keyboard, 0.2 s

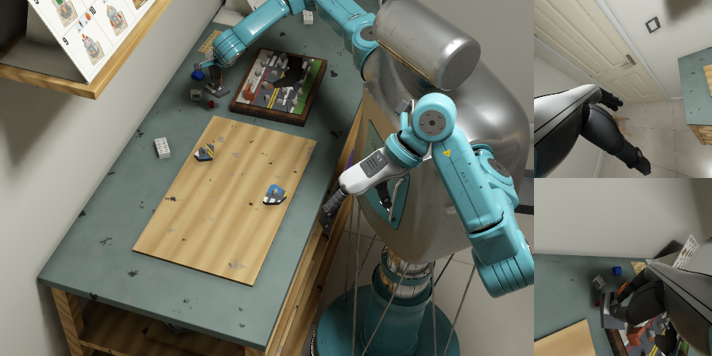R -121 1389 1723, 0 100 -1, -28 1 96, 3, tips 15 34 124, 16 59 125, 6 44 72. L 171 977 868, 0 100 0, 93 0 37, 96, tips 15 12 123, 21 -106 124, 4 -106 125. Base. Camera 1509, 1 72 70, 100 -2 0

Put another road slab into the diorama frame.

R> d25 w28 e14 x2
